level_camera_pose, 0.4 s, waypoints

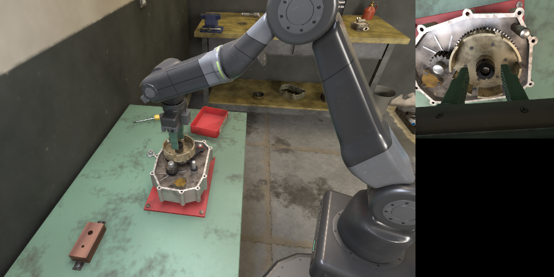R -104 514 616, 0 100 0, 23 0 97, 44. Camera 676, -1 64 77, 100 1 0
R474629404500600500523500597044

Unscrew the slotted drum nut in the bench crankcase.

R474632404500600500523500597044
